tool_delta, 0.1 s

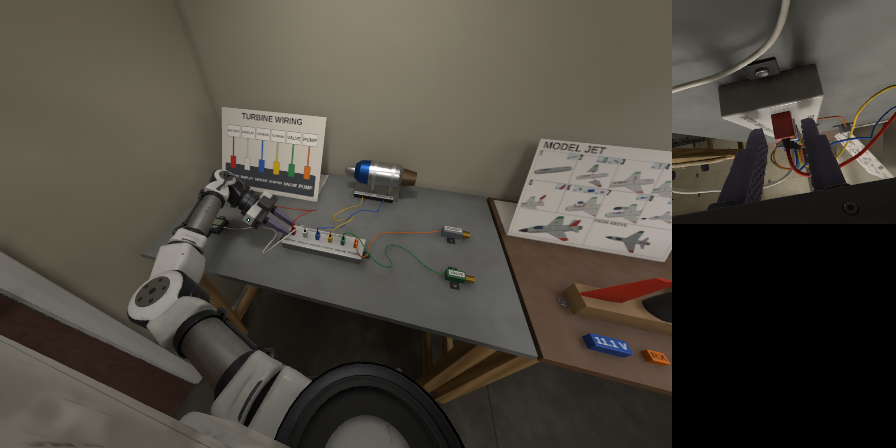R -148 497 489, 79 57 -22, 26 0 97, 30. Camera 550, 0 70 71, 100 0 0

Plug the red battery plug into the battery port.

R497500477500504500500
